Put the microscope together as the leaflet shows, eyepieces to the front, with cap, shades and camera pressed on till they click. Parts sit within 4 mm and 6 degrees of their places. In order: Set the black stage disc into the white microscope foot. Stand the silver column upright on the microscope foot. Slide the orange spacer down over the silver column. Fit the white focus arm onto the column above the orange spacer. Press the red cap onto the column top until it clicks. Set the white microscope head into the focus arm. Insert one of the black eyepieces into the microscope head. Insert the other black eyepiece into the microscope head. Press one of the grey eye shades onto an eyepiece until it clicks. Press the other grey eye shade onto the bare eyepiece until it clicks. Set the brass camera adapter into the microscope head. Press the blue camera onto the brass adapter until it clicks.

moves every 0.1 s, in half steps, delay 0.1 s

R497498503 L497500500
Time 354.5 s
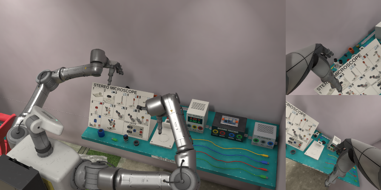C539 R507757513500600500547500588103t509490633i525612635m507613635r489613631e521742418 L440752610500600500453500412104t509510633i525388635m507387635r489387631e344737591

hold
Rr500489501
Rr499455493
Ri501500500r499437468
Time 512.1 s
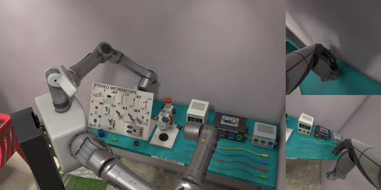C539 R553768478499600500578501563069t512508634i526594636m507594635r489544571e502729382 L477828655518597514563499422037t514476634i526423635m506424635r489457571e419720632

Li500504500m500505500
Lt501496500i500504500m500505500
Lt501496500i500504500m501505500
Li500504500m501505500
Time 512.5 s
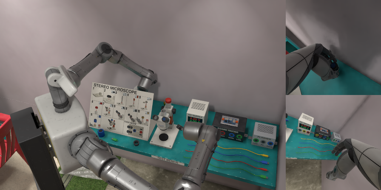C539 R553768478499600500578501563069t512508634i526594636m507594635r489544571e502729382 L477828655518597514563499422027t515472634i526428635m506429636r489457571e419720632

Lt500501500i500504500m500500499
Li500504500
Li500505500
Lt500496500i499500500m500502500
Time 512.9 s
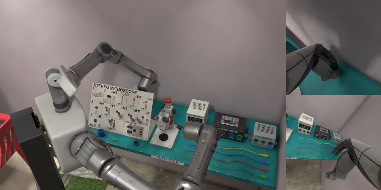C539 R553768478499600500578501563069t512508634i526594636m507594635r489544571e502729382 L477828655518597514563499422026t515473634i526432635m507430635r489457571e419720632

Lt501490498i499502499m500504499r500500499
Lt501490498m500504499r500500497
Lt501491498i499504499m500504499
Lt500491498i499505498m500505498r500500497
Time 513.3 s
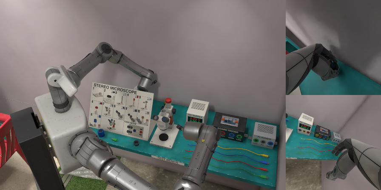C539 R553768478499600500578501563069t512508634i526594636m507594635r489544571e502729382 L477828655518597514563499422023t515471634i526432635m507430635r489457569e419720632

Lt500489497i499506498m500506497r500500497
Lt500489497r500500497
Lt500489497m500506498r500500497
Lt500489498r500499497
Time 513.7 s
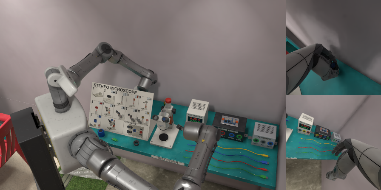C539 R553768478499600500578501563069t512508634i526594636m507594635r489544571e502729382 L477828655518597514563499422023t515471634i526432635m507431635r490457565e419720632

L496496500t500489498r500499497
L496480498t500489498
L499460497501498498500t500489497r500499498
L504448488500492496500t500489497
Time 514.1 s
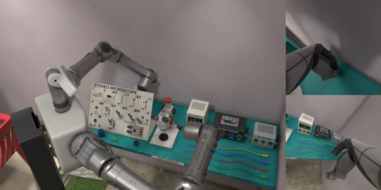C539 R553768479499600500578501563069t512508634i526594636m507594635r489544571e502729382 L477825655518597514563499422023t515471634i526432635m507431635r489456562e419719632

L508442475501486494500t500489497r500499499
L518436460503480490500t500487497r499498499
L523430447505474487500t500486496i499507498m499507497
L526428441506470485500t500484496m499508497
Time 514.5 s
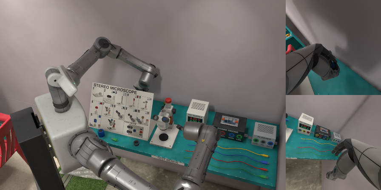C539 R553768478499600500578501563069t512508634i526594636m507594635r489544571e502729382 L480812648523596518572496430023t515471634i526432635m507431635r489454560e418712632

L528426438504468484500t500484496
L528426438503468486500t500484496e544472467
L528426438503468486500t500485496
L528424438506468485500t500485496
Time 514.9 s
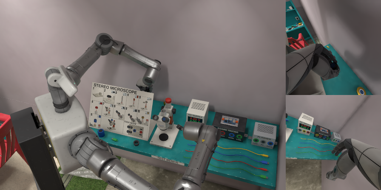C539 R553768478499600500578501563069t512508634i526594636m507594635r489544571e502729382 L487795635528592527585489449022t515470634i526432635m506431635r488453560e423704628

L529426439506468485500t500485496
L529426439504468484500t500485496
L528426438503468486500t500485496
L523432438503468486500t500485496
